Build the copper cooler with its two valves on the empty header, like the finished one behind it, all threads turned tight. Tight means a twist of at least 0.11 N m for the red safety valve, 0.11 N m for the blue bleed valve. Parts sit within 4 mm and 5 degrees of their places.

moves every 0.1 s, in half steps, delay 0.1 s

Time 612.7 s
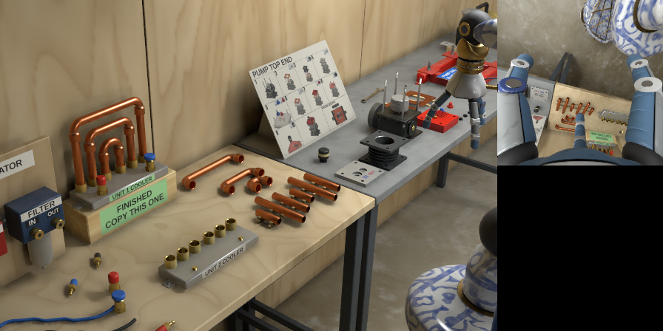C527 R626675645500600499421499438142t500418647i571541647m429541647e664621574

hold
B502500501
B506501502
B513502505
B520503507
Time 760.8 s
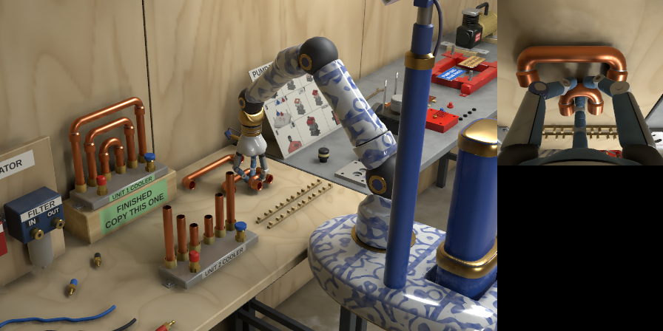C527 R500749720500600501594500535018t500486645i513506644m480511647e541638670

R459444463515498523500t500510495i486500494m521487488
R445446450521500532500t500511494i485499493m522486487
R437446441522502538500i484498493
R432448437520504542500
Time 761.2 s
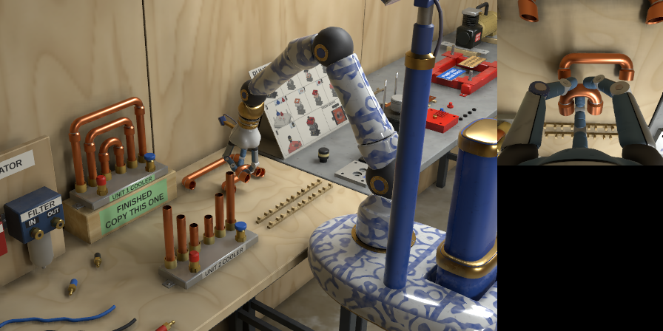C527 R490736712480597514592514536018t500486645i512507644m480511647e548629659

R429452436516506542500
R428454435512506540500
R429456432509506539500
R431458428508506541500t499510495i485499493m524487486
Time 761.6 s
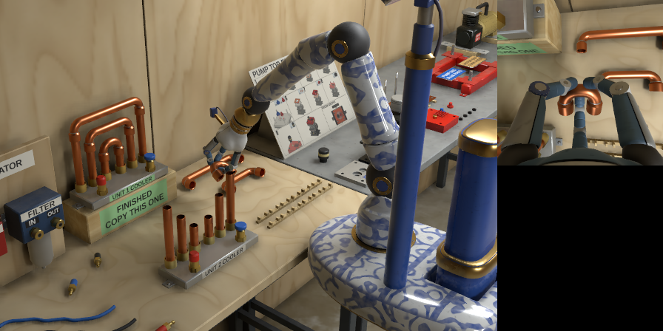C527 R473725698452584527586538535018t500487645i512507644m479511647e556622648

R435462423506504539500
R442466419507500536500
R446466414507498536500
R455468410509496535500
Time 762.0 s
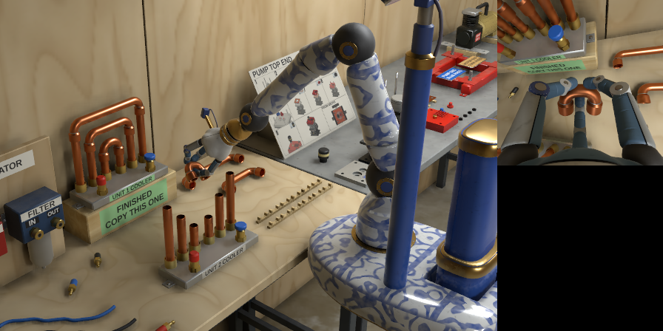C527 R459717681431565532572559536018t500487645i512507644m479511647e558620641

R466470405513496534500
R481472398522496533500
R497478397529500533500t499509495i485500493m525487485
R516488401537506531500e456518448
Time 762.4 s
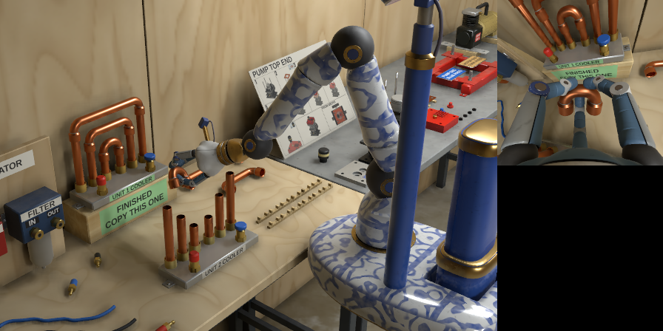C527 R452710659417541537555570546018t500487645i512508644m479511647e556621635

R533500409544512526500
R546514417546518522500t499508496i486500494
R554528426546524520500
R556540432545526518500
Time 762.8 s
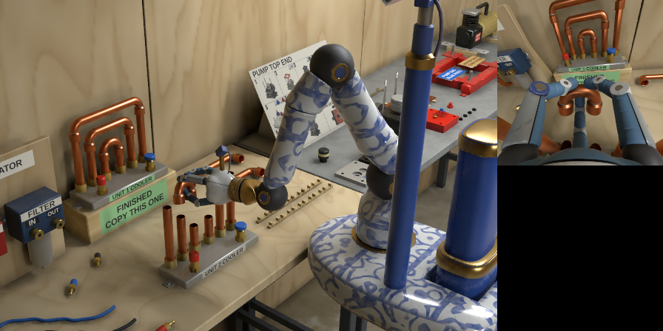C527 R461710641417510554548562562018t500487644i511508644m479511647e544627622

R553544439542522516500t499508496m526487485
R532528465525514510500t499507496
R511510488t499507496
Rt499507496
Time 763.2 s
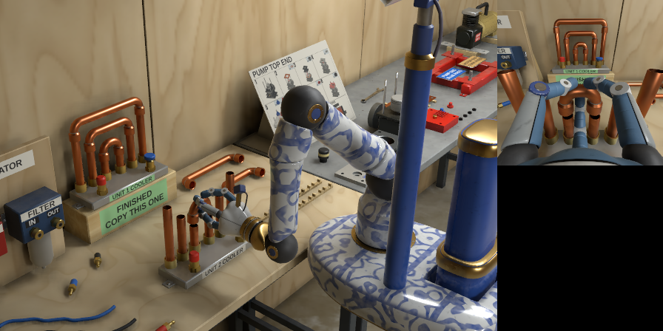C527 R470716630424488564552550570018t500487644i512508644m479511647e528643604

R498500501500500500500t498507497m526487484
Rt498507497
Rt498507497i487500494
R499500503t498507497
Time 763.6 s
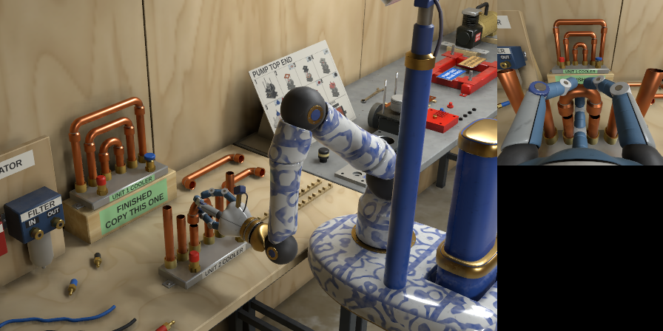C527 R470716630425488564552550570018t500487645i512508644m479511647e528644603

Rt498507497
Rt498507497m527488484
Rt498507497i487500495
Rt498507497
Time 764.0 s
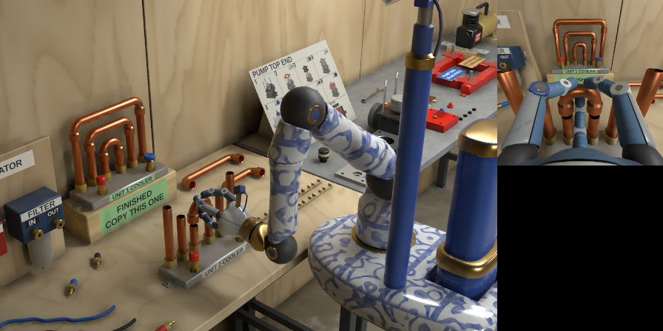C527 R470716631425488564552550570018t500487645i512508644m480512647e528644603

Rt498507496
R500500500499502498500t498507497
R501504497499506496500t498507497i486500494
R501506497499506496500t498506497
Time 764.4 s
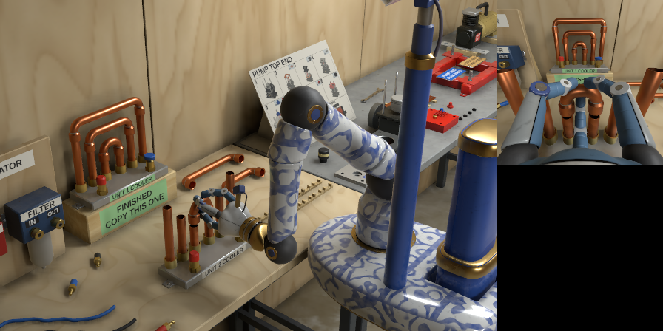C527 R470716631425489566553550569018t500487645i512508645m480512647e528644603

R499510498t498507497
R500512500t498507497
R500514500t498507497
R500516500t498507496
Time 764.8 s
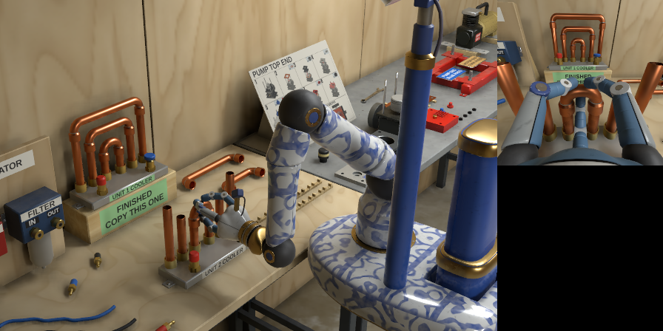C527 R470719630426490567555549568018t500487645i512508645m480512647e527645603

R501518502t498507496
R501516502t498506496
R500512500t498506497
R500508500t498506497
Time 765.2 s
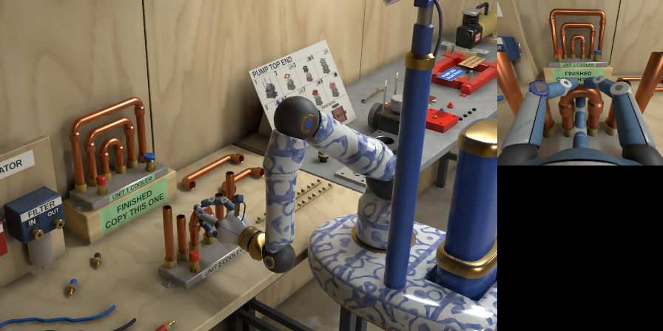C527 R470723630426490567555549568018t500487645i512508645m480512646e524648601

R500504500t498506497
Rt498507497
Rt498507497
Rt498507497
Rt499503498i493499497m514493493
Rt500500499i499500500m501500500
R500502500t500499500i501501500m499500500
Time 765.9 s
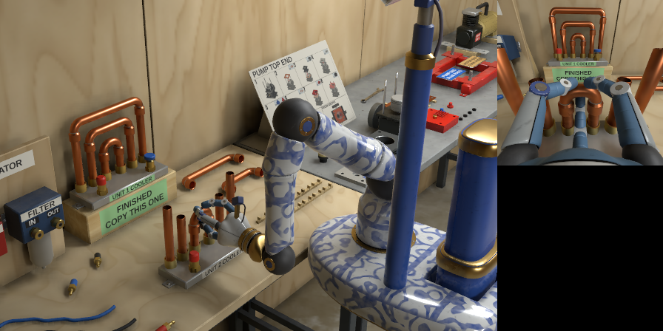C527 R470723630426490567555549568018t500487645i512508645m480512647e523650601

Rt500499500i501502500m499501500
Rt500498500i502502500m499501500
Rt500497500i502502500m498502500
Rt500488501i509506501m494504500
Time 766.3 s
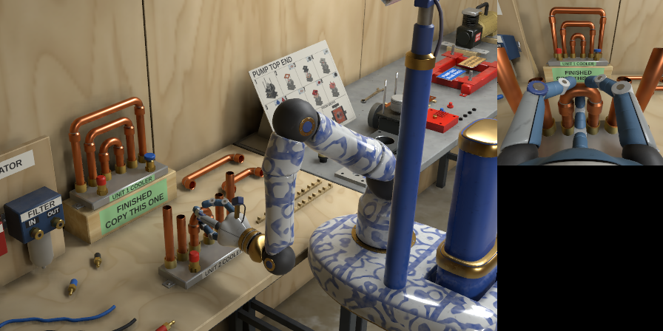C527 R470724630426490567555549568024t500484645i515509645m478513647e523650601

Rt500479501i515509501m489506500
Rt500477500i518510501m486508499
Rt500482500i516509500m486507499
Rt500491500i510505500m492504499
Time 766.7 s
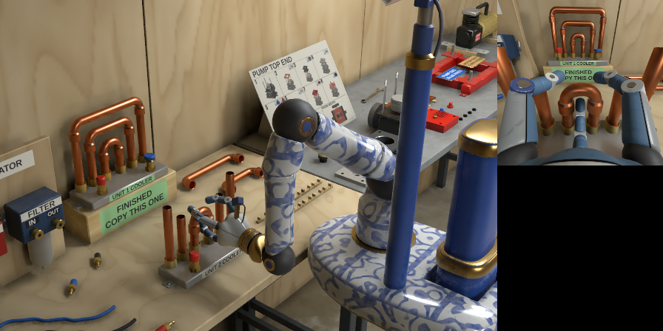C527 R470724630426490567555549568058t500462646i530518646m466520647e523650601

Rm497501500
Rm501500500
hold
R502498499
R505498497
R511498491
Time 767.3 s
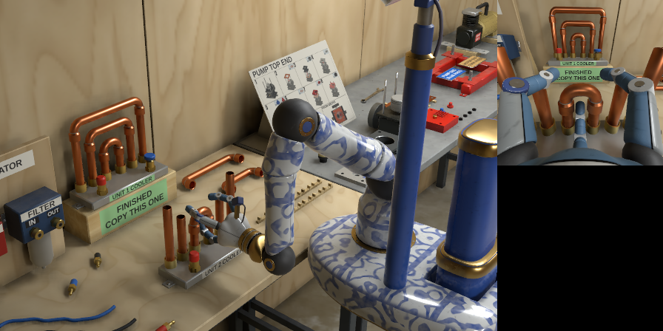C527 R470724630426490567555549568071t500456646i537521646m462522646e523650601

R519498485
R523492477498502497500
R523480470496502491500
R512462471491500482500
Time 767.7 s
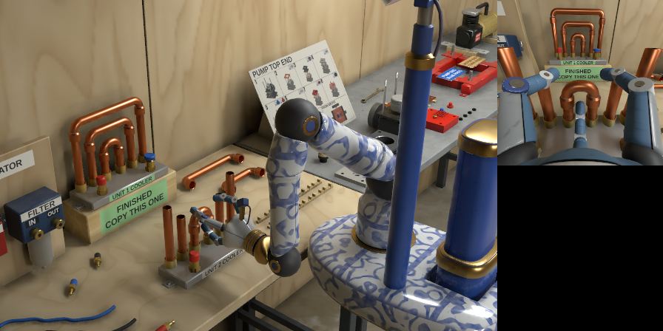C527 R474723627427492567556549567071t500456646i537521646m462522646e525648600

R490442478484496472500
R467432493480490470500
R448436515479480475500
R434448538481474482500
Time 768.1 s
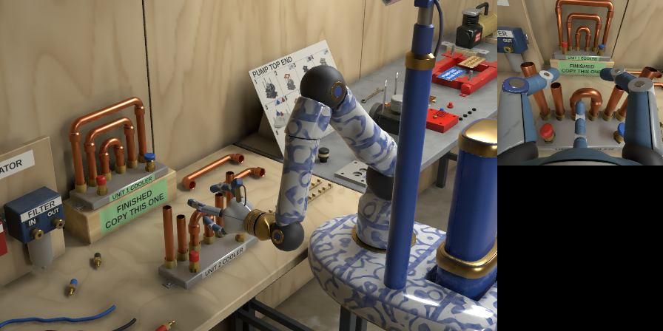C527 R472712622425512565562545564071t500456646i537521646m462522646e540631610

R434466560483474485500
R440486576486478485500
R450502588489480483500
R462516595491482479500
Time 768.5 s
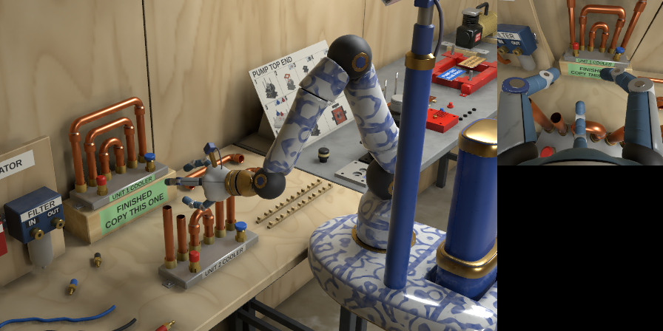C527 R457705634418530548557546569071t500456646i537521646m462522646e554622625

R475526600492484477500
R488534601494486473500
R499536601497488471500
R508538600498488468500
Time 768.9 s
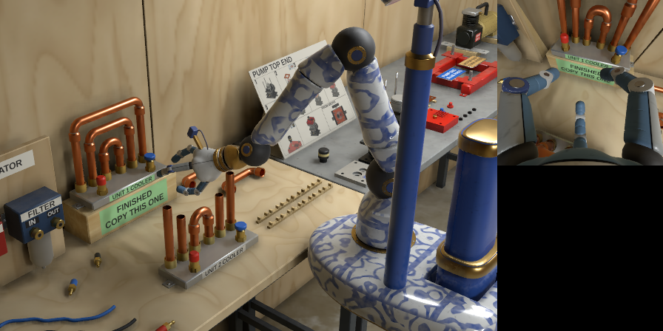C527 R451710654419547536555540573071t500456646i537521646m462522646e556621633

R514538598499488465500
R522538596499488465500
R531536595499486462500
R537534593501484461500
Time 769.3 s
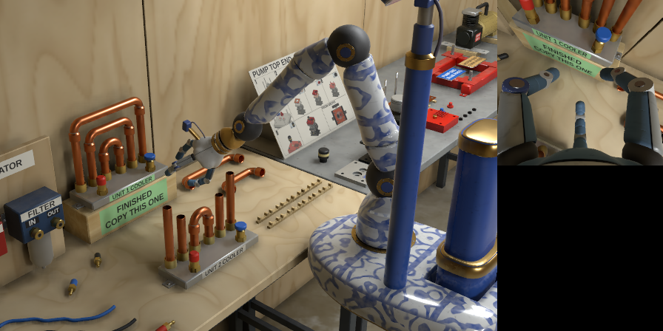C527 R454720675431567528557526578071t500456646i537521646m462522646e554622641

R540534591500480460500
R544532588497476459500
R550530587497474459500
R554532582497472459500
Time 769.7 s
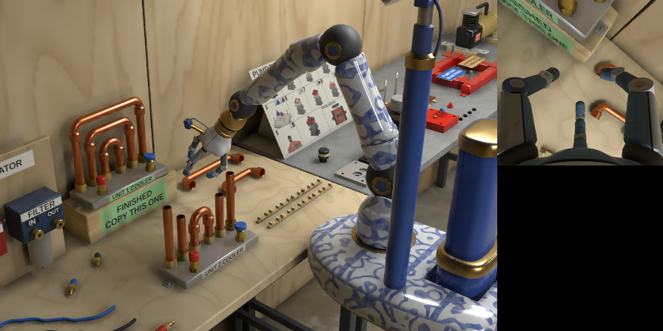C527 R464727695451585518549510587071t500456646i537521646m462522646e551625652

R557536575495472460500
R562540572494474461500e475538560
R564542565493478464500e477540556
R565540558493482464500e474540548
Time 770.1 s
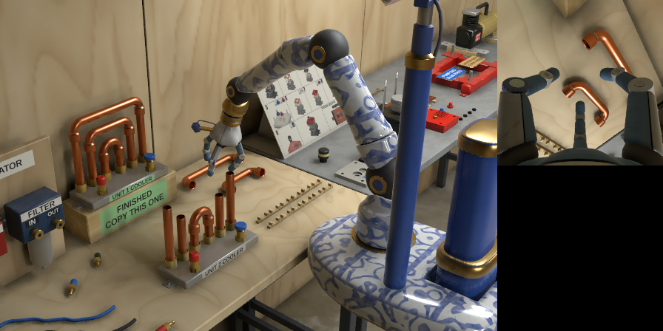C527 R477736712476597506531501595071t500456646i537521646m462522646e546632664

R562538550494484466500
R547530536496488476500
R523514516500496488500
hold
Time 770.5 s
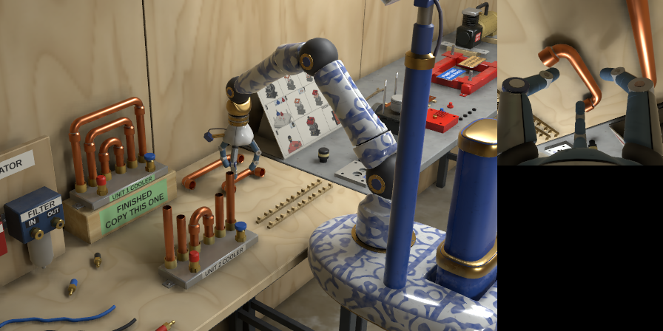C527 R491744723499600500518500598071t500456646i537521646m462522646e541640674

hold
hold
hold
hold
R499500498
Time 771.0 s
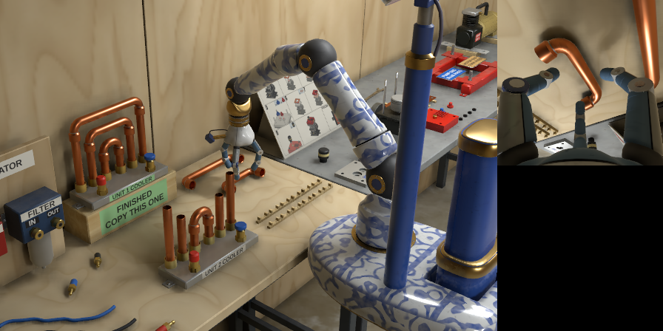C527 R491744724500600500519499598071t500456646i537521646m462522646e541640674

hold
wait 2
R502516499498498501500t500505500i496498500m504497500
R504534499498496501500
R503540501498496501500
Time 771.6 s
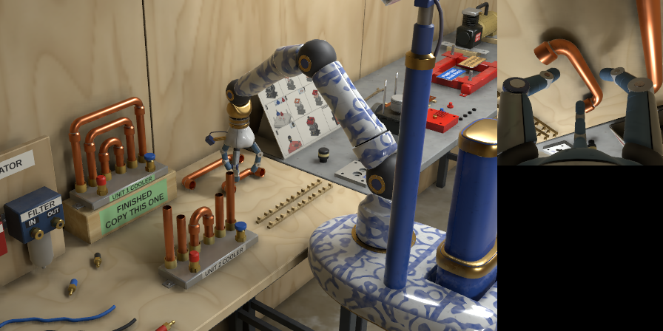C527 R491747723500600500518500598067t500458646i536521646m464521646e540641674

R501532502t500504500i496498500m504498500
R501518502t500504500i496498500m504498500
Rt500504500i496498500m504498500
Rt500504500i496498500m504498500
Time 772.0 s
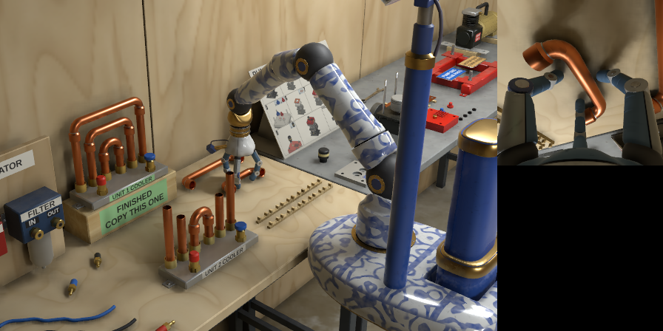C527 R492753723499600499516501599057t500464646i531518646m468518646e539644676

Rt500504500i496498500m504498500
Rt500504500i497498500m504498500
Rt500504500i497498500m504498500
Rt500504500i497498500m504498500
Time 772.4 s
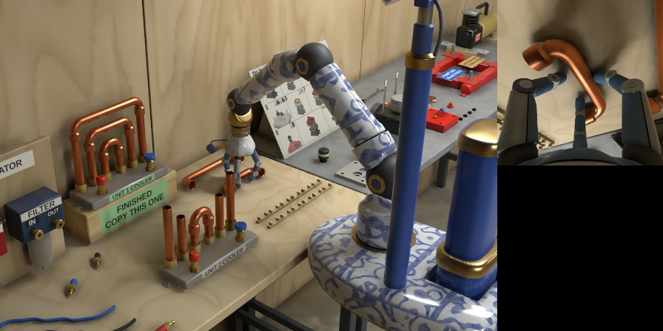C527 R492753724499600499516501599048t500468646i527516646m472516646e539644676

Rt500504500i501500500m504498500
Rt500504500m504498500
Rt500504500m504498500
Rt500504500m504498500
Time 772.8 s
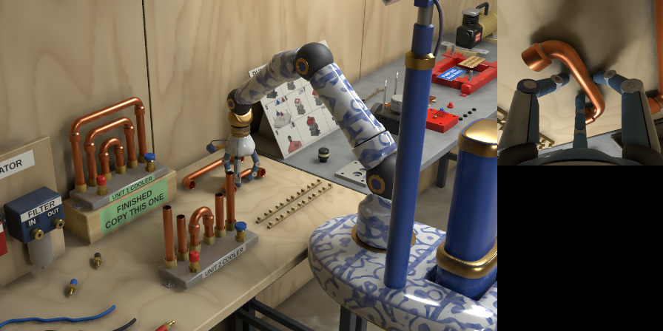C527 R492753724499600499516501599041t500473646i528516646m477514646e539644676

Rt500504500m504498500
Rt500504500m504497500
Rt500504500m504497500
Rt500504500m504497500
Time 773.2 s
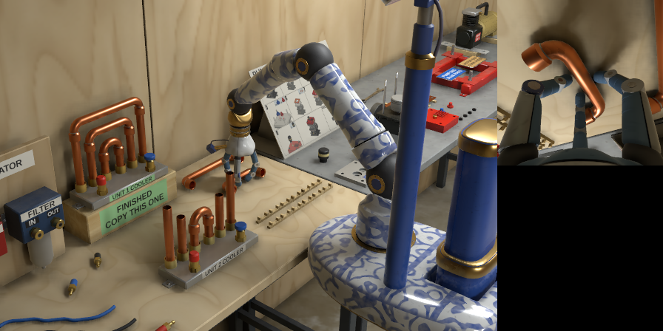C527 R492753724499600499516501599035t500478646i528516646m481511646e539644676

Rt500504500m504498500
Rt500504500m504498500
Rt500504500m504498500
Rt500504500m504498500
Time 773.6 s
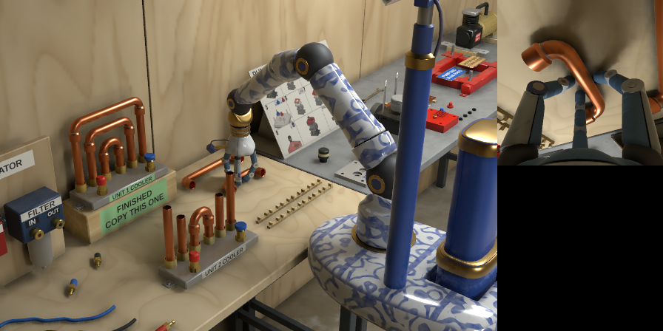C527 R492753724499600499516501599028t500483646i528516646m485509647e539644676

Rt500504500m504497500
Rt500504500m504497500
Rt500504500m505497500
Rt500504500m505498500
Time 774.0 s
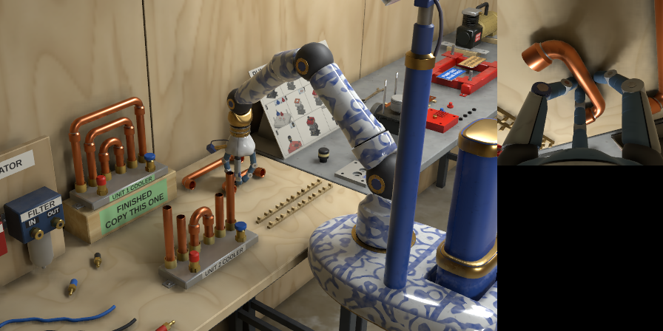C527 R492753724499600499516501599022t500488646i528516646m489506647e539644676

Rt500504500m505498500
Rt500504500m505497499
Rt500505500
Rt500501500i499500500m503499499
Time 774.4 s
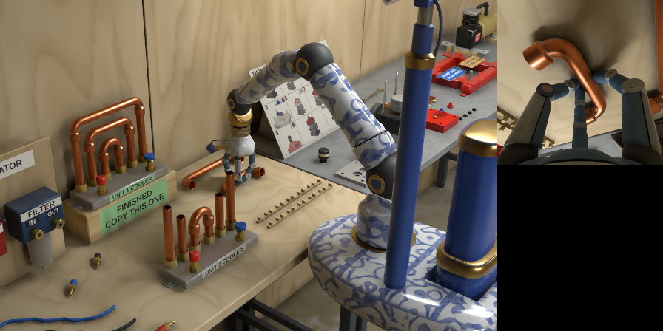C527 R492753724499600499516501599017t500492647i529516646m493504647e539644676

Rt500506496i491495497m509495494
Rt500508494i488493496m513492491
Rt500508495
Rt500509495i487493496m514492491
Rt500511494i485492494m516491489
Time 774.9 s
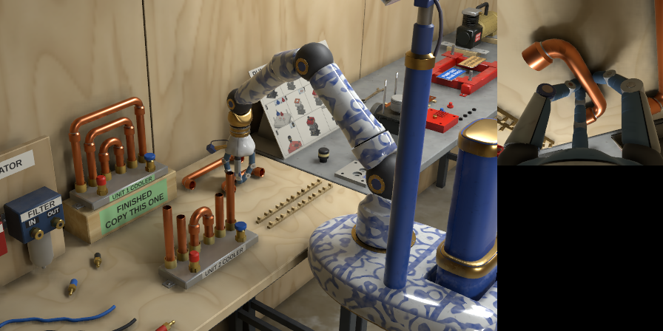C527 R492753724499600499516501599013t500493646i527515646m495503646e539644676

Rt500512493i483491493m517490487
R503498501m518490487
Rt500512493i483491493m518489487
Ri482490493
R499486498t500513492i481490492m519489486
R496464498501500502500
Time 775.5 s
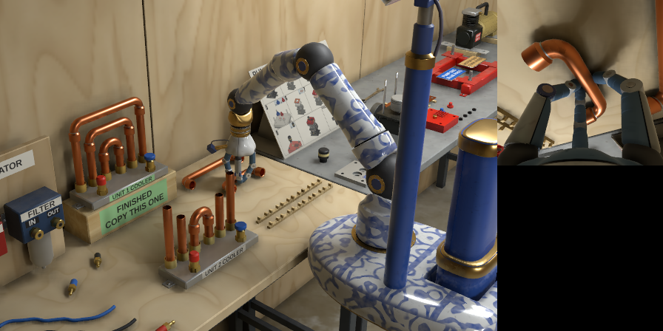C527 R492753724499600499516501599012t500494645i526514646m495503646e539643676

R485450491505498508500t500514492m520488485
R467454479509496518500i480489492
R450462464513496527500t500516491i478488490m522487483
R435468452519498536500t500516490i477487489m523486482
